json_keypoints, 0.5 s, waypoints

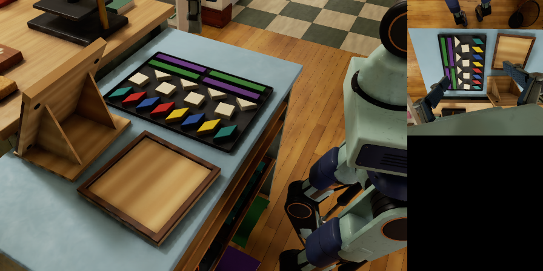R 429 -57 315, 0 0 -100, 0 100 0, 138. Base. Camera 254 678 689, 17 -70 -70, -97 -23 0
{"arm": {"points": [428.8, -56.7, 434.7, 428.8, -135.7, 314.7, 428.8, 22.3, 314.7]}, "base": [0.0, 0.0, 0.000]}

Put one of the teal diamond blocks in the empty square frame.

{"arm": {"points": [400.7, -43.1, 424.7, 404.5, -101.3, 304.7, 396.9, 15.2, 304.7]}, "base": [0.0, 0.1, 0.000]}
